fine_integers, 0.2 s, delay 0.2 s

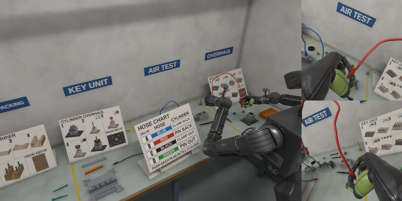R 514 -167 222, 14 81 -56, 99 -16 1, 2, tips 19 34 106, 19 57 106, 6 45 62, -10 43 55, -22 42 51. L 600 32 290, 57 -63 -54, -75 -66 -2, 1, tips 18 -35 106, 18 -58 108, 6 -45 63, -10 -43 55, -22 -42 51. Base. Camera -384 876 1055, 80 -30 -52, -38 -92 -5
51432,-16744,22156,-17859,-15243,-9553,154,1905,3437,10579,1861,5705,10642,645,4477,6240,-985,4296,5542,-2195,4166,5063,60044,3205,29007,22392,-10289,12463,126,1795,-3526,10614,1835,-5787,10769,644,-4517,6252,-1018,-4311,5538,-2189,-4176,5073,0,0,0

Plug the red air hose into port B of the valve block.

52434,-15158,22521,-17992,-15095,-9737,0,1935,4259,10220,2045,4902,10135,643,4475,6248,-997,4288,5520,-2222,4159,5091,59836,4805,29559,23746,-8387,13209,0,2025,-5380,9401,2280,-4041,9471,646,-4515,6261,-1059,-4251,5527,-2215,-4148,5117,4,16,-1
